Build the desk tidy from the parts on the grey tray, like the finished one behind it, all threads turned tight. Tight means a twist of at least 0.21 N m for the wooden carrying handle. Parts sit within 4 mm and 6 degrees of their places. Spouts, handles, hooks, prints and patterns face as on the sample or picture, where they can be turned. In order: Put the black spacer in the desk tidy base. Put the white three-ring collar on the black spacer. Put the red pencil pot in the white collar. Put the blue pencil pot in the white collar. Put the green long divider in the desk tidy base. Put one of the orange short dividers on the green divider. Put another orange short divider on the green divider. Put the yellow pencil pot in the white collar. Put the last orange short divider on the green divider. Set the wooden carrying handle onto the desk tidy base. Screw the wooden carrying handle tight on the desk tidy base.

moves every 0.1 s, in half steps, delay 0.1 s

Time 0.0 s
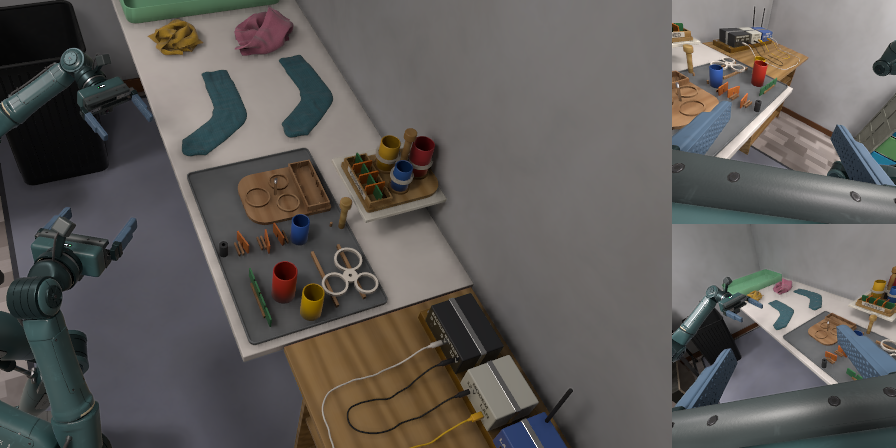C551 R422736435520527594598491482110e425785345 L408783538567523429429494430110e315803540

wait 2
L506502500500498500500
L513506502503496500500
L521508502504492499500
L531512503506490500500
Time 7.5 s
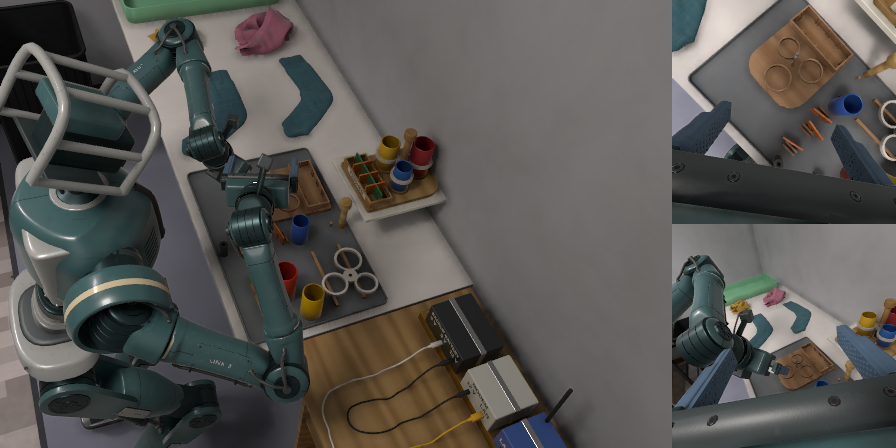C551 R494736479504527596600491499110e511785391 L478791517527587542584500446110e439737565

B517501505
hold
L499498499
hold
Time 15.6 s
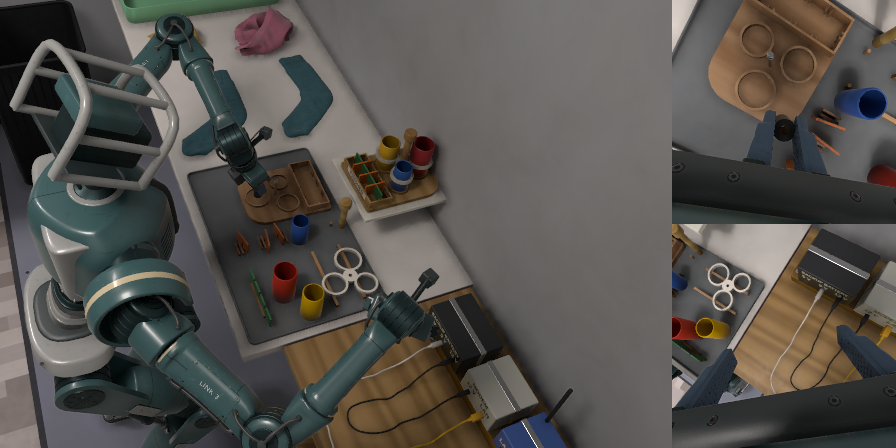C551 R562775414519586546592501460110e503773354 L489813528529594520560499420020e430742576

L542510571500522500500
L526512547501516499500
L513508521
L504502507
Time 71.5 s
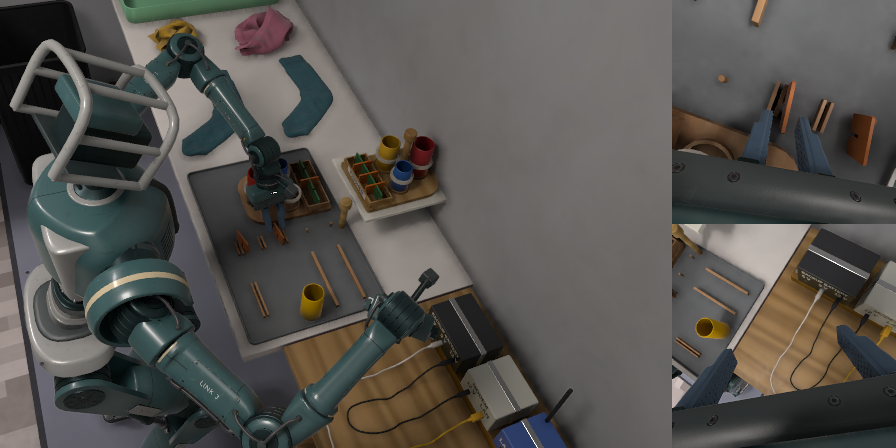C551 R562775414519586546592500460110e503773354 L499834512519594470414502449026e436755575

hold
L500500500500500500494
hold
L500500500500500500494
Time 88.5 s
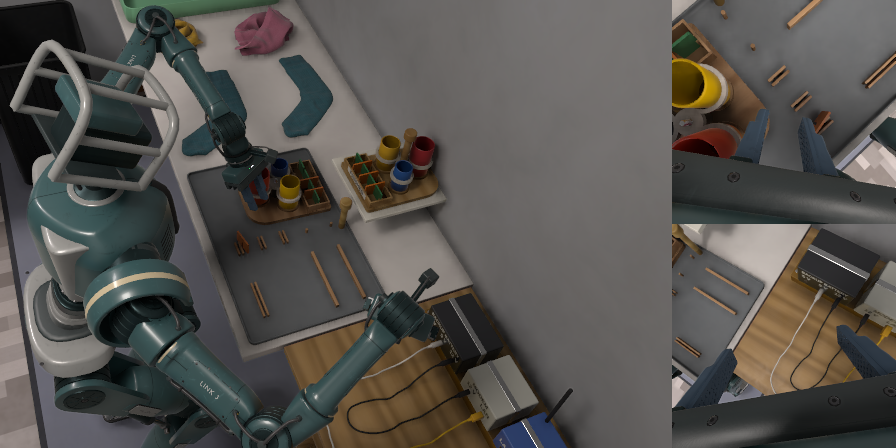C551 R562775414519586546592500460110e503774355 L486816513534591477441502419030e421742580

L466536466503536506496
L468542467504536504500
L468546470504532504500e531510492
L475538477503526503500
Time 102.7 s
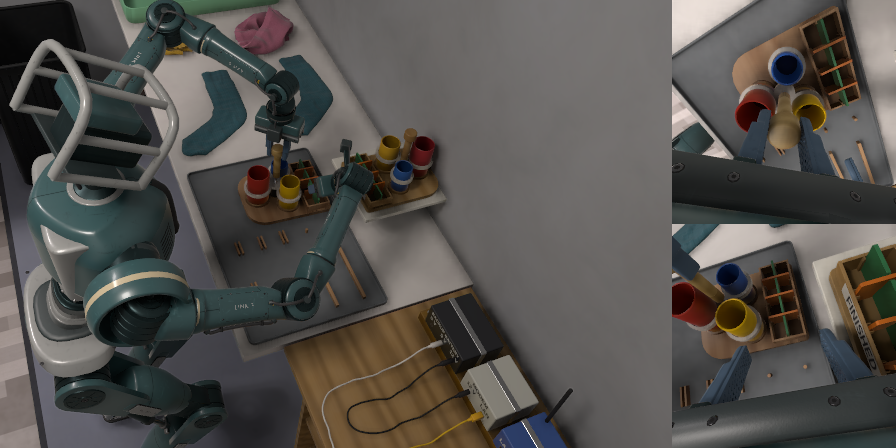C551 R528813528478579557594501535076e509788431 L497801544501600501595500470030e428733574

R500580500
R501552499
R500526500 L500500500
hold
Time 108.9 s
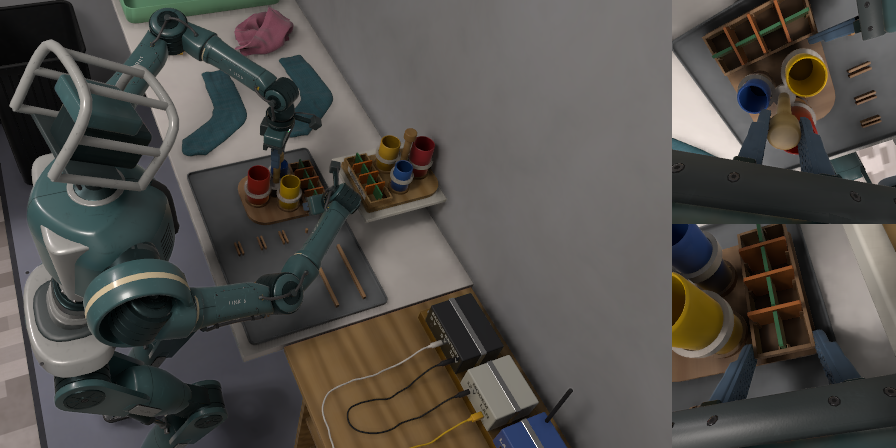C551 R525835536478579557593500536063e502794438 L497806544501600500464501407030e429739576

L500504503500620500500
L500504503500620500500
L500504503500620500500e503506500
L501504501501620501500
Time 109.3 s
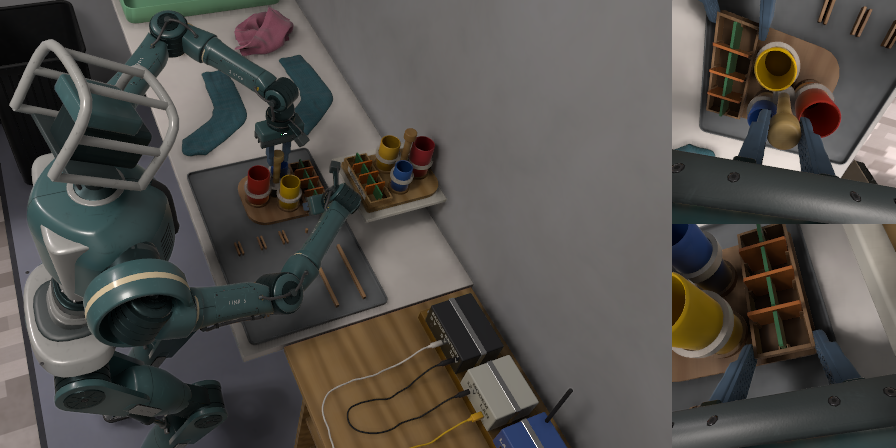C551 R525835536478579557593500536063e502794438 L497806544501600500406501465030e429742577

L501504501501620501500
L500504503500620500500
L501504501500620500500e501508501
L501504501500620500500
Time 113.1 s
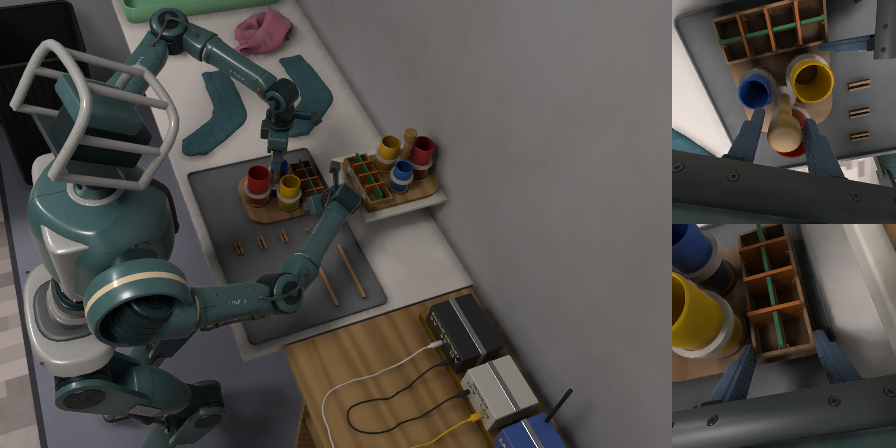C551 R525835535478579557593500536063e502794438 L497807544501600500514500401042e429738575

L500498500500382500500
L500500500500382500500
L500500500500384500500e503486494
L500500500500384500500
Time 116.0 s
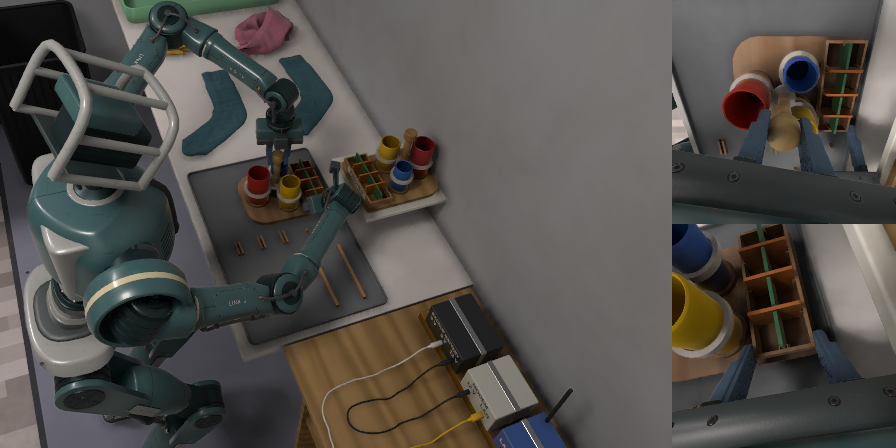C551 R525835535478579557593500536063e502794438 L497806544501600501600499504030e429733574

L500500500500618500500e499510504
L500500500500618500500
L500500500500618500500
L500500500499618501500
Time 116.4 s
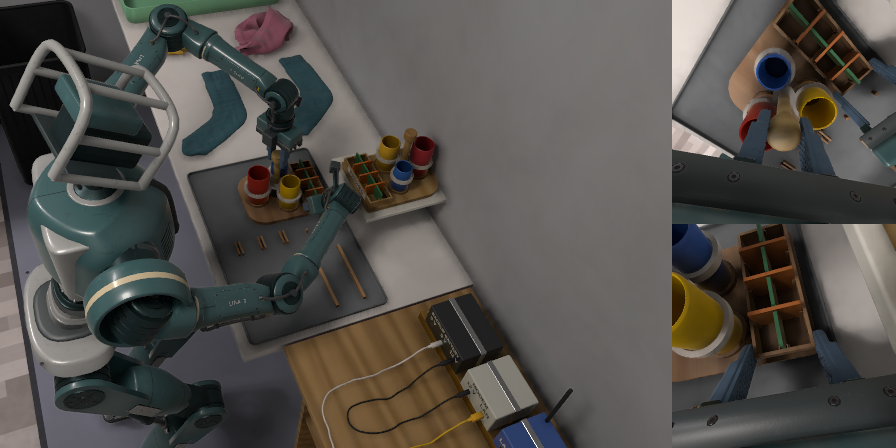C551 R525835535478579557593500536063e502794438 L497807544501600501569500428030e429736575

L501500501499616501500e500510503
L501500501500616500500
L501502501500618500500
L501502501500618500500e500508503
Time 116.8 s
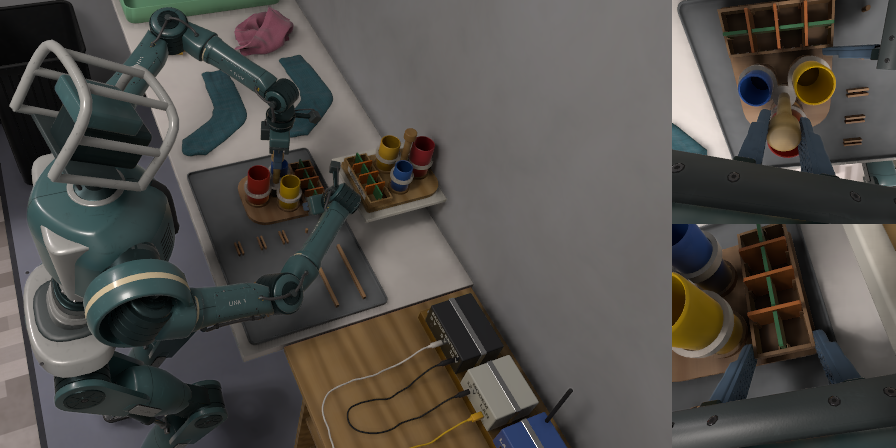C551 R525835536478579557593500536063e502794438 L497807544501600501493501400030e429739576

L501502501500616500500
L501502501500616500500
L501502501500618500500
L501502501499618501500e501508501
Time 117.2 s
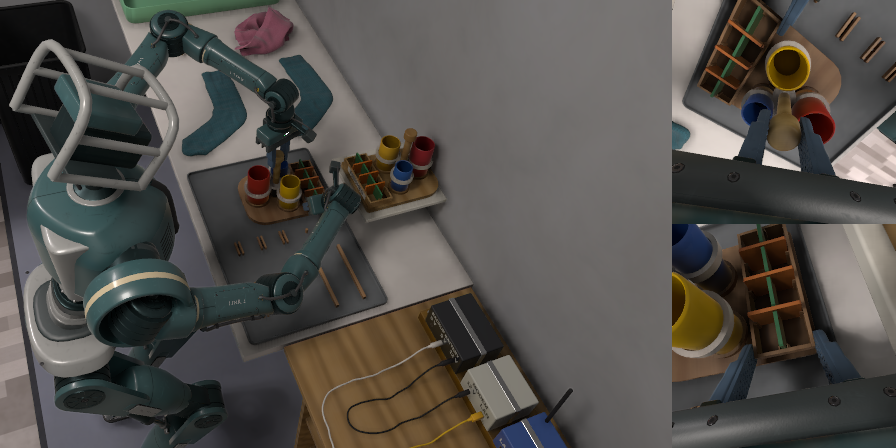C551 R525835536478579557593500536063e502794438 L497807544501600501415501447030e429742576

L501502501499616501500
L501502501500616500500
L501502501500618500500e503506500
L501502501500618500500
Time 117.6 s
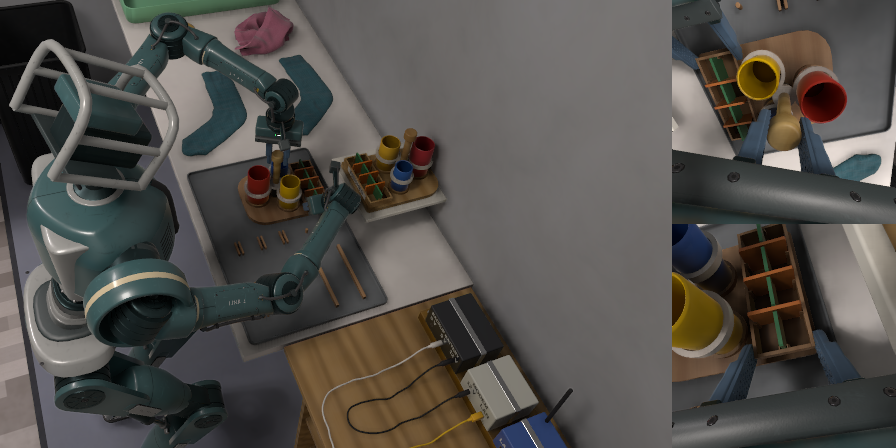C551 R525835536478579557593500536063e502794438 L497807544501600500404501528030e429743577

L501502501500616500500
L501502501500616500500
L501502501501618501500e504502499
L501502501501618501500
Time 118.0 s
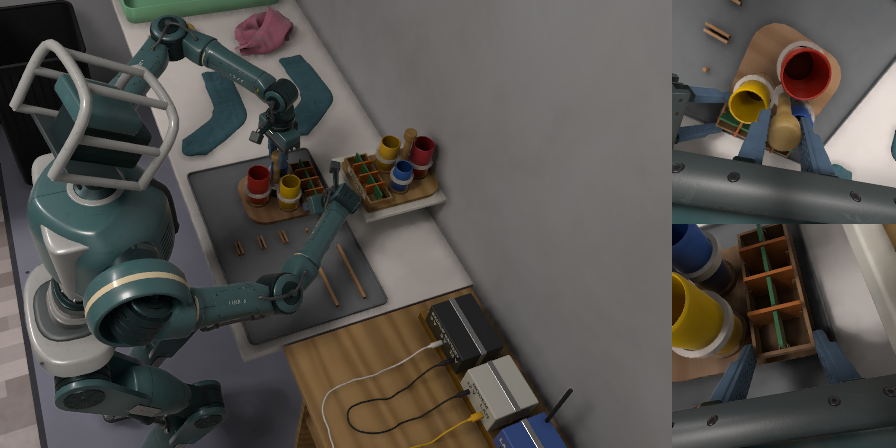C551 R525835536478579558593500536063e502794438 L497807544501600500456500590030e429745577

L501502501500618500500
L501502501500610500500
L501502501501570501500
hold
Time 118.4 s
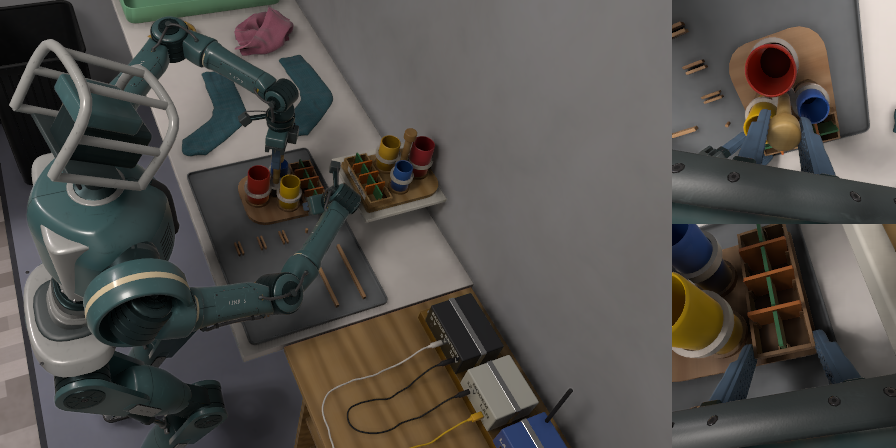C551 R525835536478579557593500536063e502794438 L497807544501600500526499597030e429746578

L501502501500504500500
hold
hold
L501502501500500500512
hold
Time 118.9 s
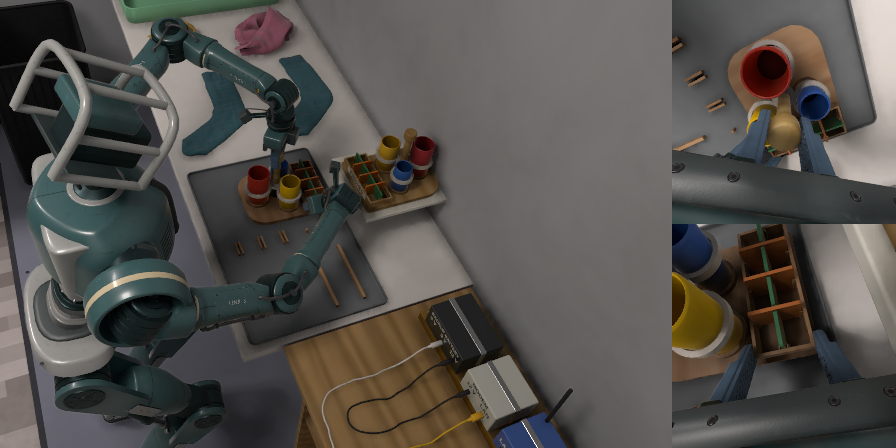C551 R525835536478579558593500536063e502794438 L497807544501600500528499596033e429747578

hold
L500500497
L500498497500492500500
L501498499500454500500e499490499
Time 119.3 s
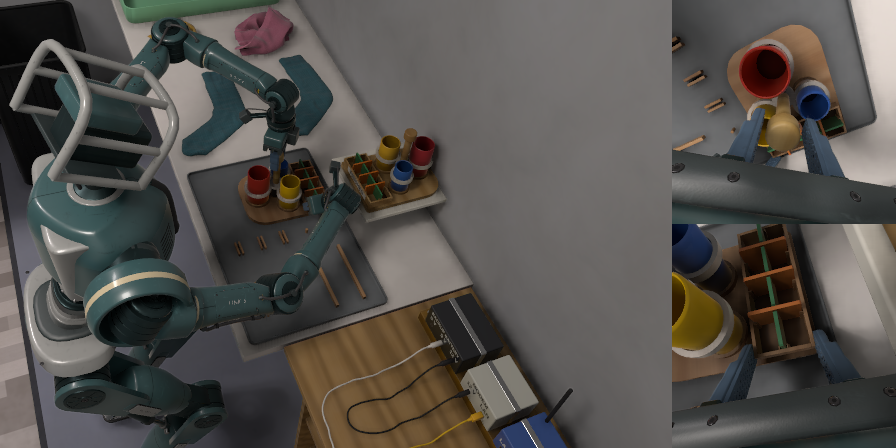C551 R525835536478579558593500536063e502794438 L497807544501600500526499597042e429747577

L500500500500410500500
L500500500500388500500
L499500501501384499500
L499500501501382499500e500488497
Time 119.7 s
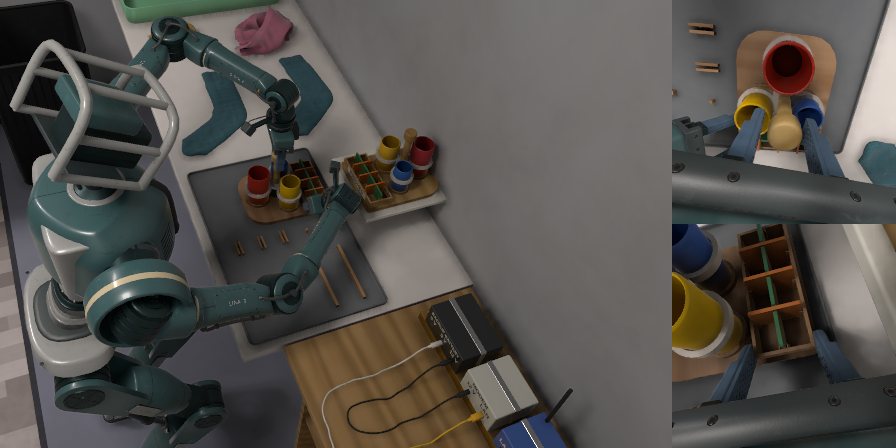C551 R525835536478579558593500536063e502794438 L497807544501600500457500590042e429745577

L500500500500382500500
L501500499500384500500
L500500500500384500500
L499500501500384500500e499490499
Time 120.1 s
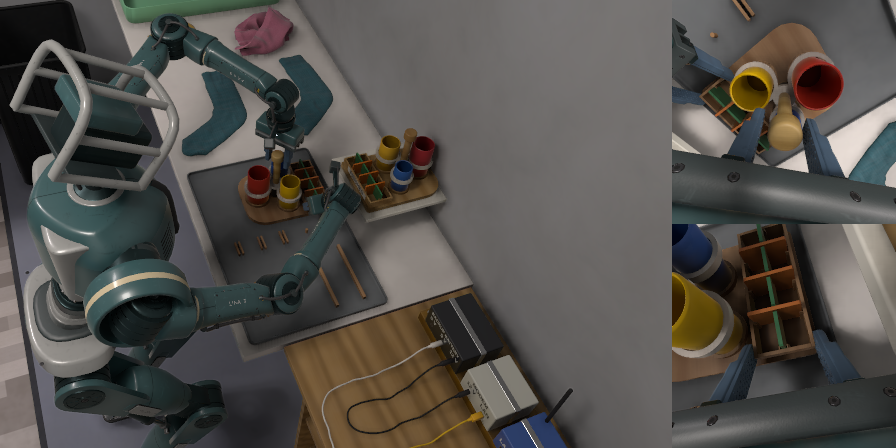C551 R525835536478579557593500536063e502794438 L497807544501600501404501528042e429744577

L499500501500382500500
L500500500500382500500
L500502500500382500500
L500500500501384499500e500488497
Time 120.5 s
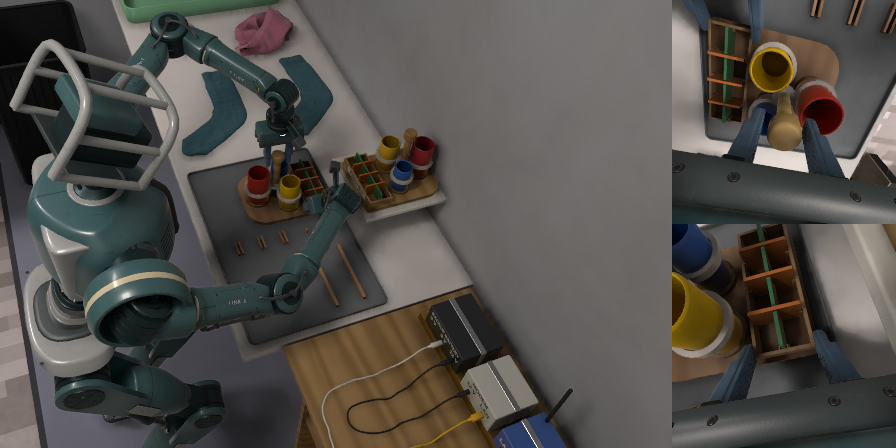C551 R525835536478579557593500536063e502794438 L497807544501600500415501447042e429742577

L500500500501384499500
L501498499500384500500
L500500500500382500500e501488496
L500500500500382500500
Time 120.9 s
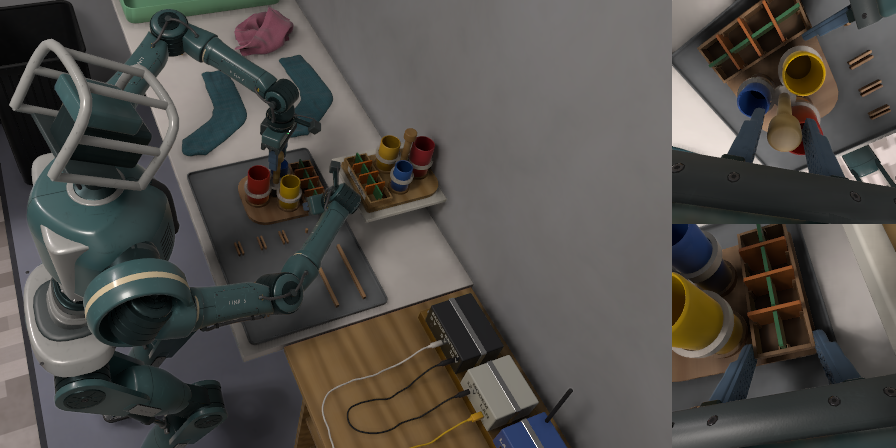C551 R525835536478579557593500536063e502794438 L497807544501600500483501402042e429740576

L500500500500384500500
L500500500500384500500
L500500500500382500500e500484494
L499500499500382500500
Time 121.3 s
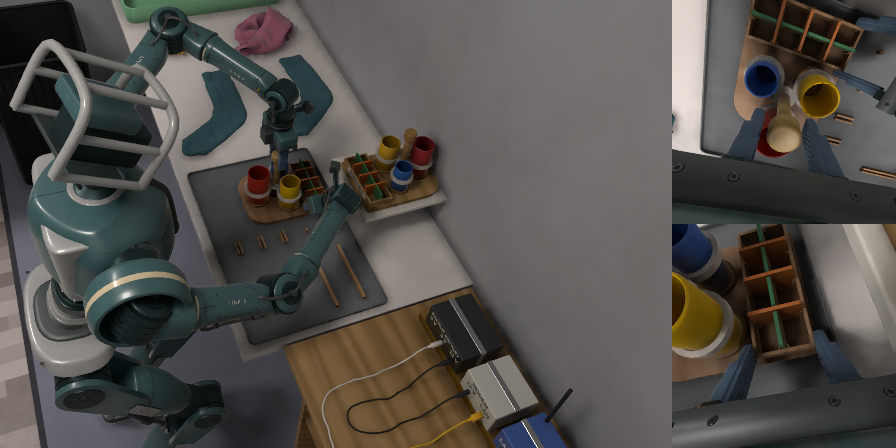C551 R525835536478579557593500536063e502794438 L497807544501600500562499421042e429737575

L501500499500384500500
L500500500501384501500
L500500500501382501500
L500500500501384499500e501482493
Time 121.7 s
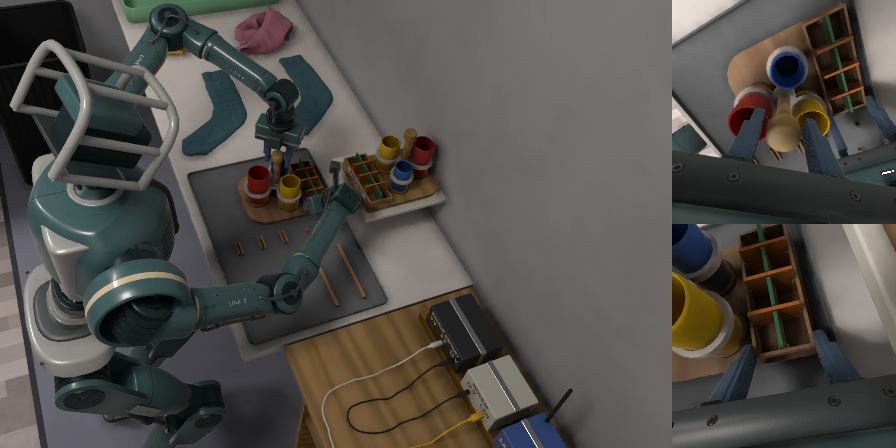C551 R525835536478579557593500536063e502794438 L497807544501600500598500483042e429736574

L500500500501384499500
L500500500500384500500
L500500500500390500500
L501500501500428500500
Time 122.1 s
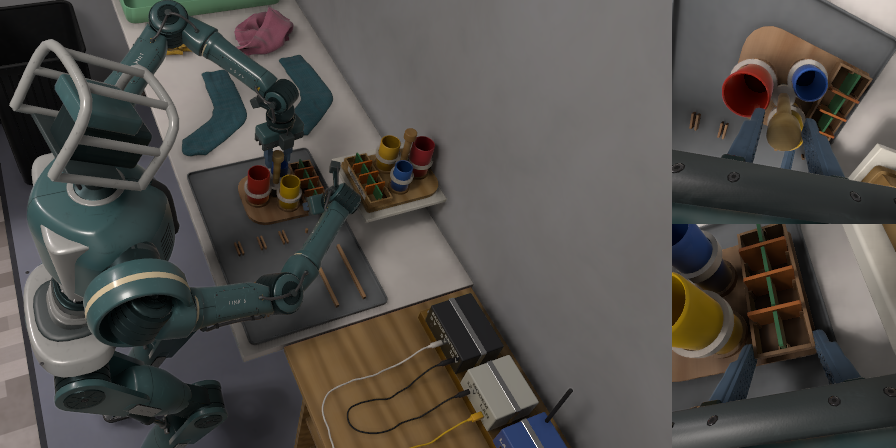C551 R525835536478579557593500536063e502794438 L497807544501600501579499561042e430732573

hold
hold
L500500500500500500496
hold
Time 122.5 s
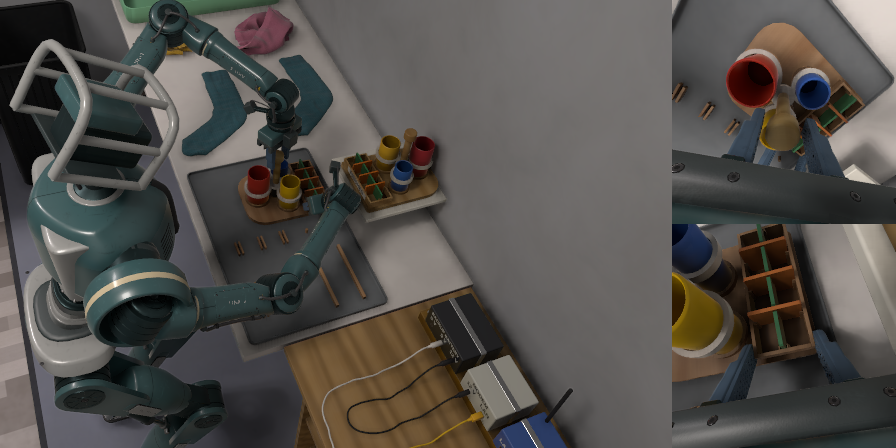C551 R525835536478579557593500536063e502794438 L497807544501600501564499577038e430732573

L500500500500500500496
hold
L500500500500502500496
hold
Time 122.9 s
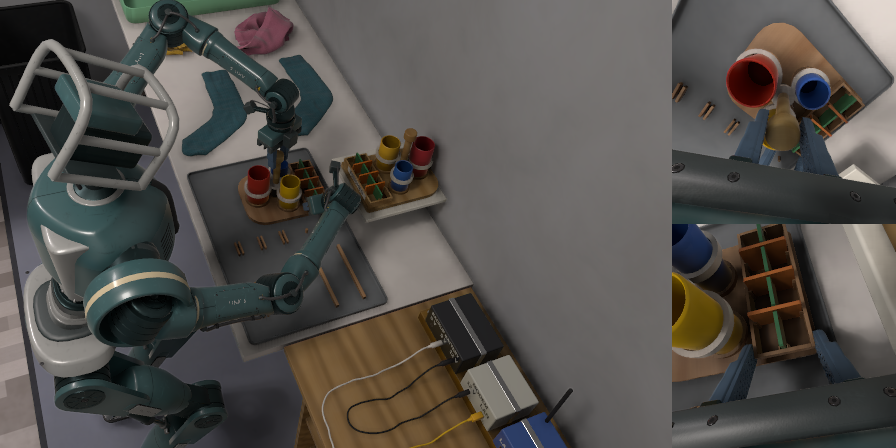C551 R525835536478579557593500536063e502794438 L497807544501600501564499577031e430732573

L500500500500500500496
hold
L500500500500508500496
L500500500500546500500
L500500500500588500500e500508503
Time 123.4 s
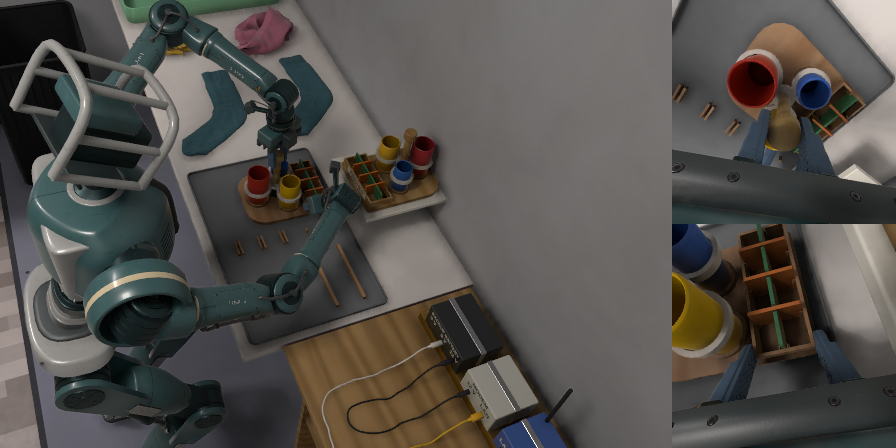C551 R525835536478579557593500536063e502794438 L497807544501600501566499575030e430732573

L500500500500612500500
L500500500500616500500
L501500501500618500500
L501500501499618501500e499508504
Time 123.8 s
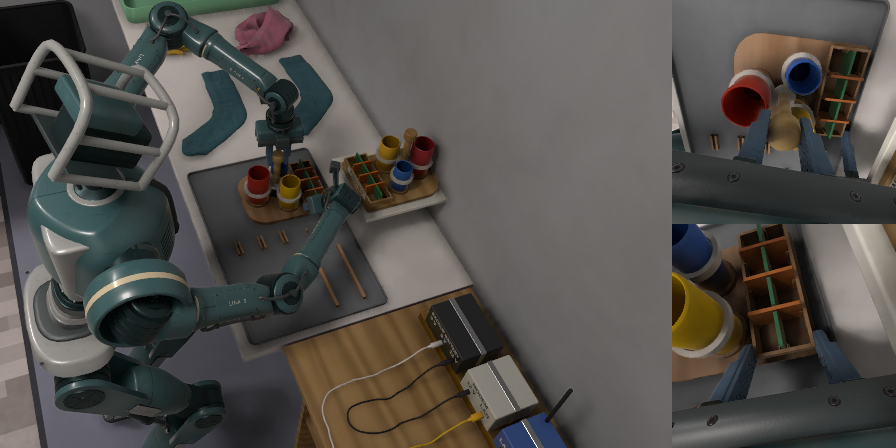C551 R525835536478579557593500536063e502794438 L497807544501600501599499514030e429734574

L501500501499618501500
L501500501500616500500
L500500500500616500500
L501500501500616500500
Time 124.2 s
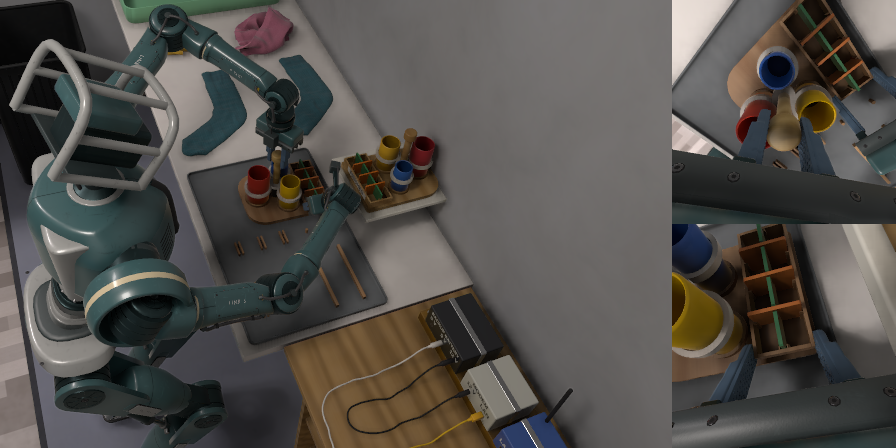C551 R525835536478579558593500536063e502794438 L497807544501600500569499428030e429738575

L501500501500618500500e501506501
L501500501500618500500
L501500501500618500500
L501500501500616500500
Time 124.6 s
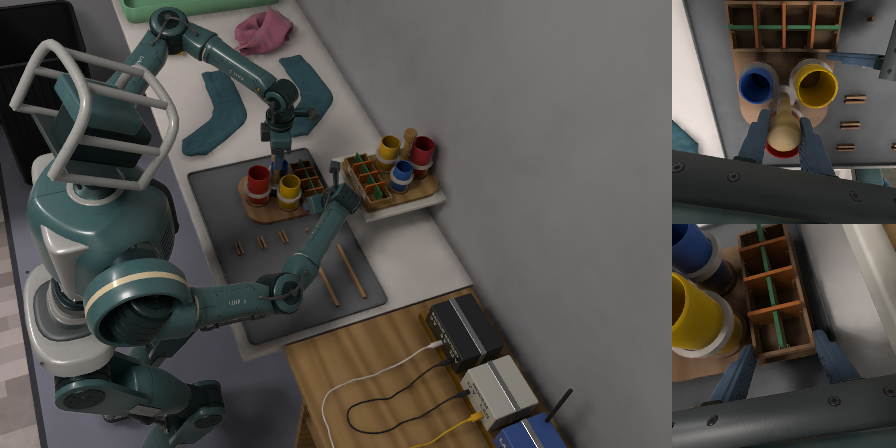C551 R525835536478579557593500536063e502794438 L497807544501600500493500400030e429740576

L501500501500616500500e503506500
L500500500500616500500
L501500499500618500500
L501500499500618500500
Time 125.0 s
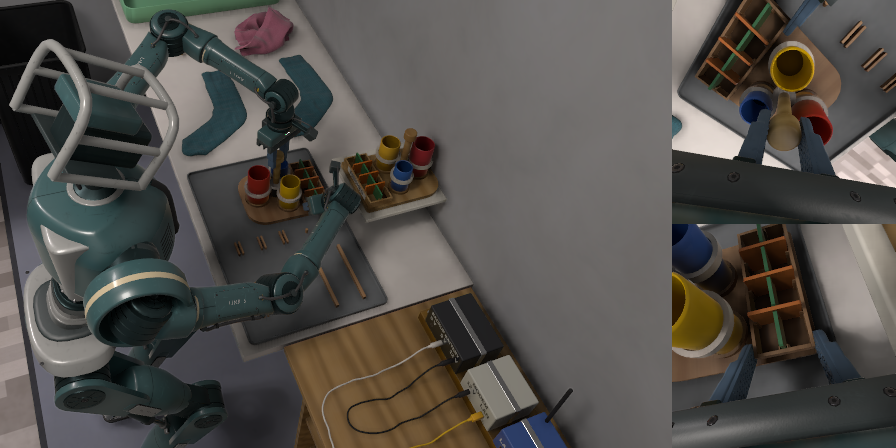C551 R525835536478579558593500536063e502794437 L497807544501600501421501438030e429742577

L501500499499618501500e501506501
L500500500499616501500
L500500500499616501500
L500500500499618501500e503508500
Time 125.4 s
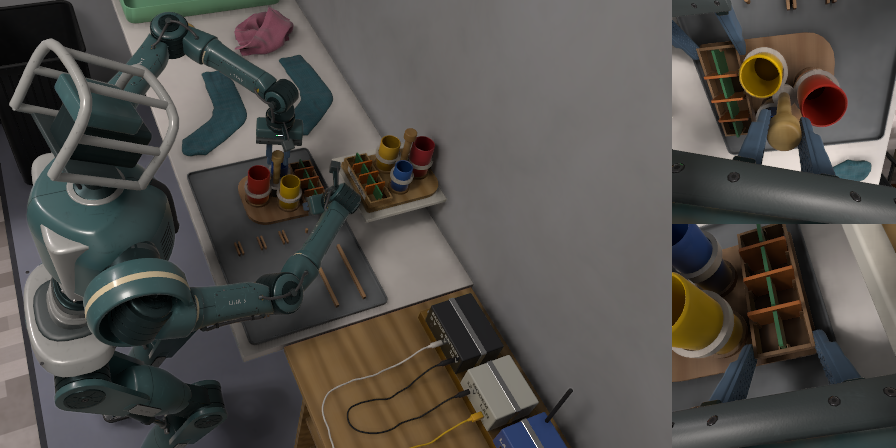C551 R525835536478579558593500536063e502794438 L497807544501600501402501517030e429744577

L500500500500618500500
L500500500500616500500
L500500500500616500500e504504499
L500500500500618500500
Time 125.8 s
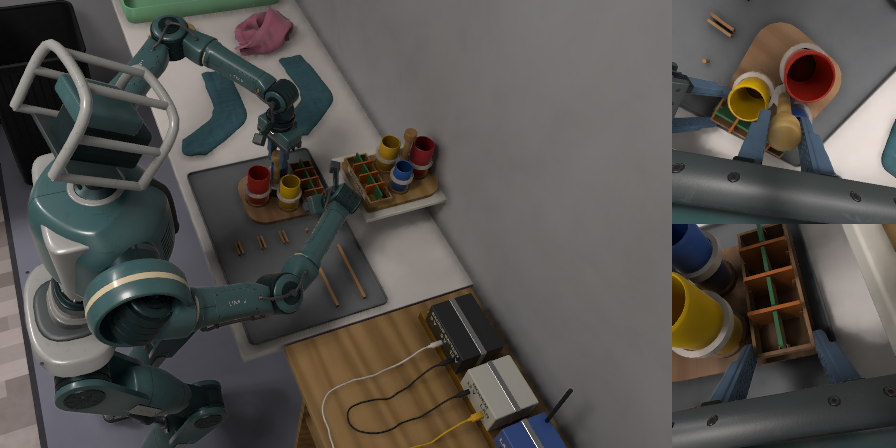C551 R525835536478579558593500536063e502794437 L497807544501600500447501585030e429745577

L500500500500618500500
L500500500500610500500
L500500500500570500500e500500500
L500500500500528500500
